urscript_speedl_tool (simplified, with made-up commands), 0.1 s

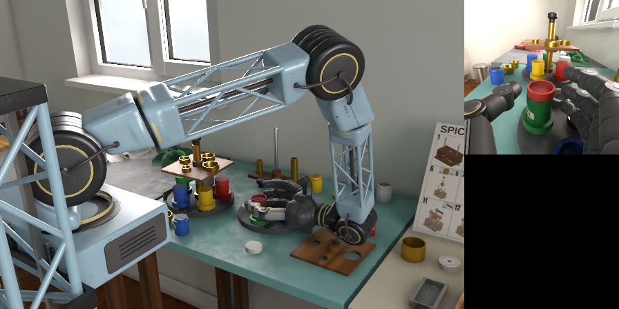R 49 630 1262, -80 3 60, 60 0 80, 61, tips 0 -43 176, 30 41 178, 0 41 178, -30 41 178. Camera 713, -2 36 93, 100 5 0

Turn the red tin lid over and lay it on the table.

speedl(in_tool([0.000, 0.000, 0.000, 0.00, 0.00, 0.00]), a=5)
rq_move(164)
set_thumb([0.000, 0.050, 0.000])
set_index([0.000, 0.000, 0.000])
set_middle([0.000, -0.030, 0.000])
set_ring([0.000, 0.000, 0.000])
